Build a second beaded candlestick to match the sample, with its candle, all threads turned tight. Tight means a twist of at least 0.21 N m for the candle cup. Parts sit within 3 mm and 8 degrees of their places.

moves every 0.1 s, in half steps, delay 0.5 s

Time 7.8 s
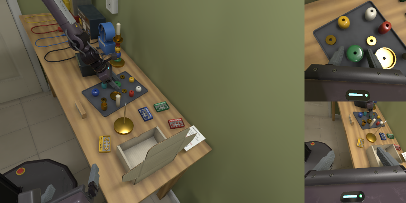C548 R470629292491557582585462536110e407578210 L483676431559580508514500401059e401557439

L498456494
L500434484
L502428460499502498500
L505436434499504498500
L509444417500506500500
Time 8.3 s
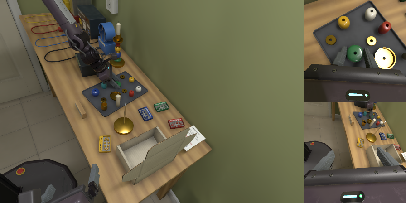C548 R470629292491557582585462536110e407578210 L483676430559580508514500401045e401557440

L511448412500506500500e518486499
L509450411500506500500
L509448411500506500500
L508448413500506500500
L508448413500506500500
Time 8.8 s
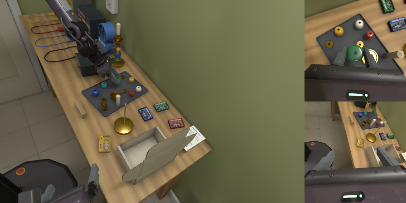C548 R470629292491557582585462536110e407578210 L483660422560580507512500401045e396549444

L507448411500506500500
L509448411500506500500
L508454413500504500500
L508460415500504500500e554510471
L507472428500504500500e550508472
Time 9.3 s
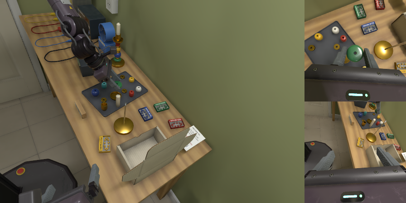C548 R470629292491557582585462536110e407578210 L486646398560580504506500400045e400547444

L505484449
L501494473
hold
L496500499498502501500
hold
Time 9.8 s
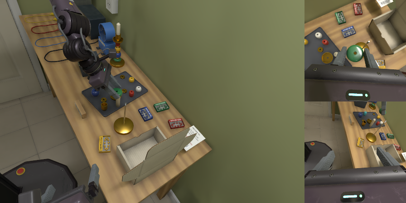C548 R470629292491557582585462536110e407578210 L489633374560580501502500400045e412548438

hold
L509498502
L521500503
L530502502
L532504502
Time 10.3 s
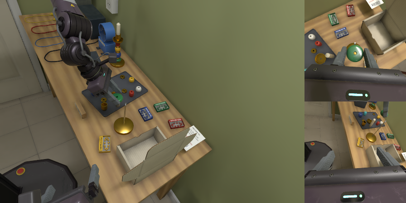C548 R470629292491557582585462536110e407578210 L490632366560580500500500400045e416550435

L525502501
L515500502
L504504501
L501510502
L496514501
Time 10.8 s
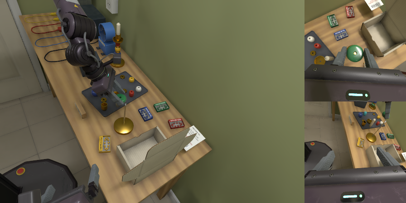C548 R470629292491557582585462536110e407578210 L494632366560580500500500400045e418550433

L496516501
L498520501
L499526502
L498536501
L498546501
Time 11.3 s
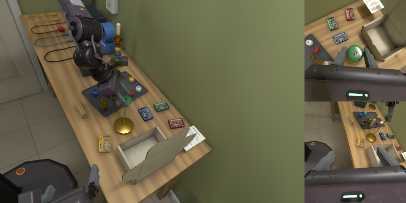C548 R470629292491557582585462536110e407578210 L498634367560580500500500400045e420551432

L496556501499500498500
L496560501
L496564501
L498562501
L496564501
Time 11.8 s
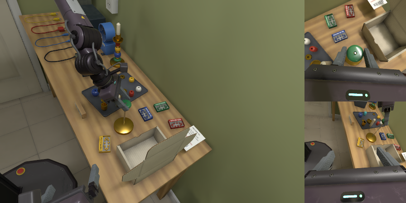C548 R470629292491557582585462536110e407578210 L499641367560580500500500400045e421553430

L496560501e515524471
L496550501
L498536501
L498524501
L496514501
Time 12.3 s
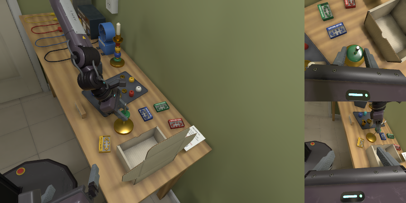C548 R470629292491557582585462536110e407578210 L499658367560580500500500400045e423560425

hold
L498500501
hold
hold
L498500501500500500510
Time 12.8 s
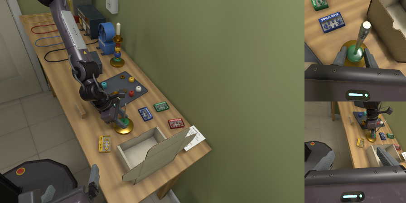C548 R470629292491557582585462536110e407578210 L498671367560580500500500400045e425565419

hold
hold
hold
L490494503
L478486502
L460476507
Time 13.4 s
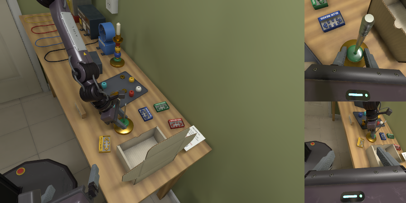C548 R470629292491557582585462536110e407578210 L498672367560580500500500400045e425566419

L440466514
L432466533500502500500
L437476558501504502500
L445484581499504504500
L452490592499504504500
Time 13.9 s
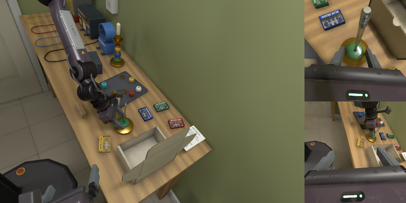C548 R470629292491557582585462536110e407578210 L495670367560580500500500400055e424565420

L457494593501504502500
L458494590501504502500
L465494576501504502500
L474496550501504502500
L485498529e473494509
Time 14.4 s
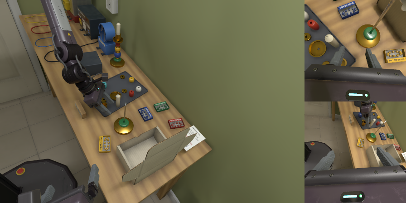C548 R470629292491557582585462536110e407578210 L479663381558581499498500400055e413556434

L493498512
hold
hold
hold
L499500498500500500485
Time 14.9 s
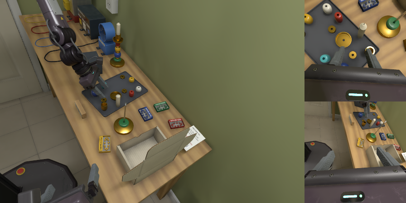C548 R470629292491557582585462536110e407578210 L471662401557582497494500400055e399548444

L499502498
L498506499
L498506499
L498508499
L498510499
L498512501
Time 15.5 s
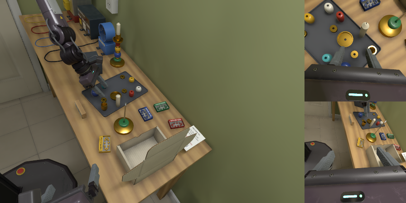C548 R470629292491557582585462536110e408578210 L470662401557582497494500400055e397548444

L498514501
L498518501
L498522501
L498522499
L498522499
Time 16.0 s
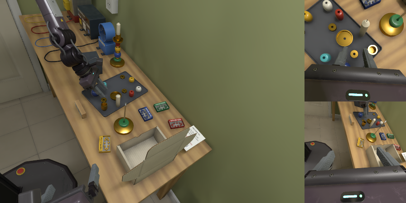C548 R470629292491557582585462536110e408578210 L470665401557582497494500400040e398550443

L498522499
L498522501
L498520501
L498518499
hold
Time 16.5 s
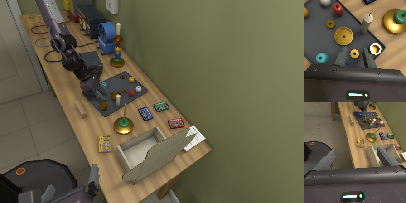C548 R470629292491557582585462536110e408578210 L470671401557582497494500400040e400553442

L498502501
hold
hold
L498498499500500500482
hold
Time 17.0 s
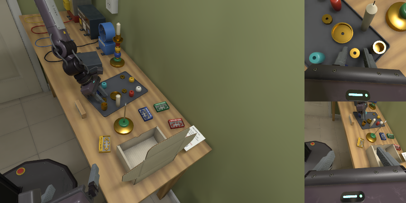C548 R470629292491557582585462536110e407578210 L470677401557582497494500400040e402557439

hold
hold
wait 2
L498496501
L498482501
L499464498
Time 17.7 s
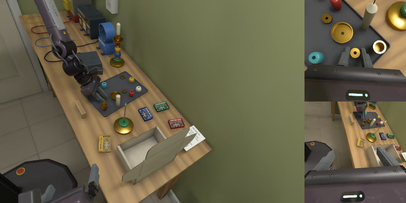C548 R470629292491557582585462536110e407578210 L470677401557582497494500400027e402557439

L506440492
L511422480
L523418461e503464512
L532422444
L539424438
L541424435
L541424435
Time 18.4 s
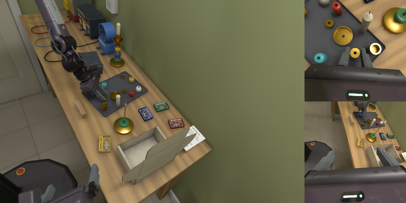C548 R470629292491557582585462536110e407578210 L471669400557582497494500400027e400553442

L537426436
L538436434
L539448436e562498469
L532466448e554498471
L522486465
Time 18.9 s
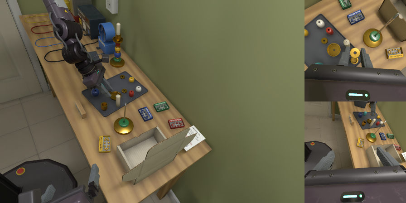C548 R470629292491557582585462536110e408578210 L480648386557582497494500400027e404546442

L510496483
hold
hold
hold
hold
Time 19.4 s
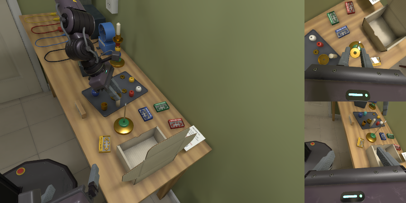C548 R470629292491557582585462536110e407578210 L490632369557582497494500400027e417545436

hold
L497500503
hold
L497498503
hold
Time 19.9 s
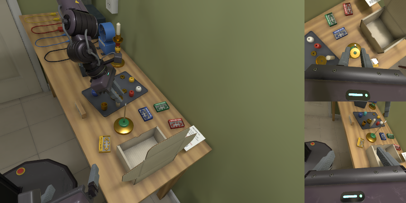C548 R470629292491557582585462536110e407578210 L492632367557582497494500400027e419546434

hold
L514502498
L529504498
L529504498
L521502501
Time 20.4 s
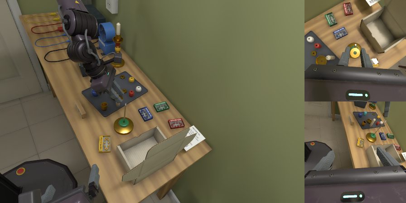C548 R470629292491557582585462536110e407578210 L492632367557582497494500400027e419546435

L508506500
L500510500
L496514501
L499516502
L499520502
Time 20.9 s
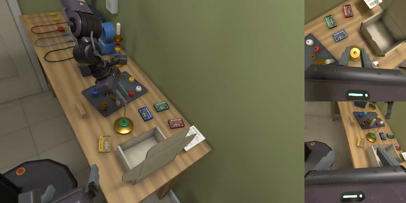C548 R470629292491557582585462536110e407578210 L497633367556582497494500400027e422546432

L496528501
L496542501500502500500
L498552501
L498562501
L496568501
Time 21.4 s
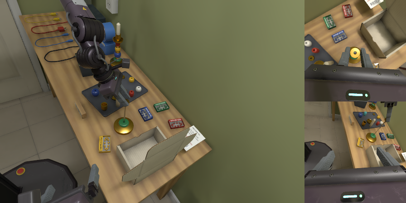C548 R470629292491557582585462536110e407578210 L498636367557582497494500400027e423548431

L496570501
L498568501
L498556501
L496540501
L496526501
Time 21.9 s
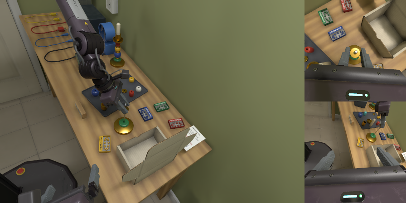C548 R470629292491557582585462536110e407578210 L498649367556583496493500400027e423553428

L496516501
L499508502
hold
hold
hold
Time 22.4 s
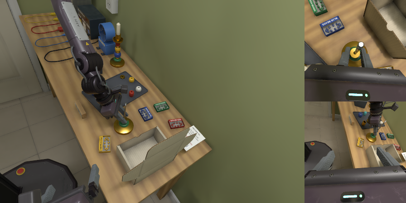C548 R470629292491557582585462536110e407578210 L498666367556583496493500400027e425561422

L496500501500500500527
hold
hold
hold
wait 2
L492494502
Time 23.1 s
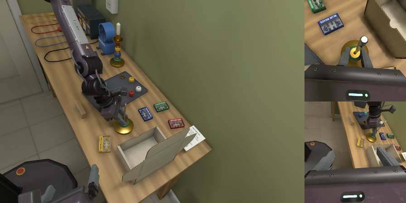C548 R470629292491557582585462536110e407578210 L498668367557582496493500400027e425562421

L480486503
L460476507500498500500e488482524
L440468514500496500500e477474537
L430468531500492500500
L428480557498486501500
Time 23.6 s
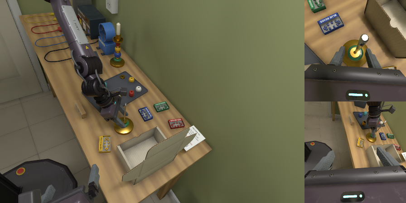C548 R470629292491557582585462536110e407578210 L498669367556582496493500400054e425562421

L433490576498482501500
L438498585500478500500
L441502588500476500500
L439504589501476502500
L441502588501476502500
